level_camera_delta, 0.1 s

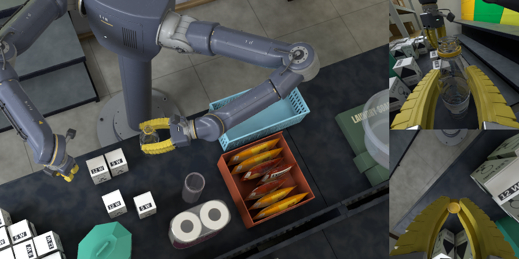R -302 1410 385, -1 100 0, 89 1 -45, 17. L -53 1375 496, -96 26 -12, -13 -1 99, 54. Camera 1500, 8 93 36, 100 -9 0

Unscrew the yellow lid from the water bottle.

R499547500500500500485 L500500500500500500492
